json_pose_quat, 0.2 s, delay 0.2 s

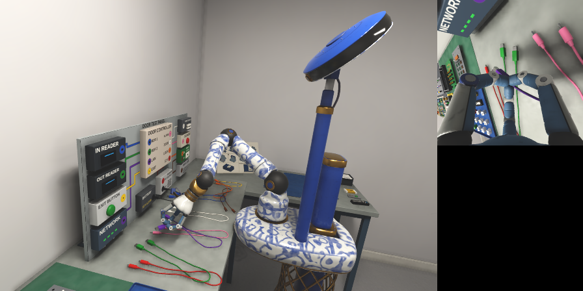R 494 259 90, 52 37 -77, -65 -41 -64, 1, tips 0 -10 132, 5 1 135, -10 4 134. Base. Camera 137 1055 663, 19 -95 -24, -97 -22 8
{"arm": {"position": [0.494, 0.259, 0.090], "rotation": [0.304, -0.826, 0.450, -0.150], "gripper": 0.001, "thumb": [0.000, -0.010, 0.132], "index": [0.005, 0.001, 0.135], "middle": [-0.010, 0.004, 0.134]}, "base": [0.000, 0.000, 0.000]}

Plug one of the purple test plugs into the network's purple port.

{"arm": {"position": [0.455, 0.246, 0.085], "rotation": [0.311, -0.917, 0.239, -0.067], "gripper": 0.012, "thumb": [0.000, 0.005, 0.121], "index": [-0.020, -0.011, 0.109], "middle": [0.013, -0.007, 0.112]}}
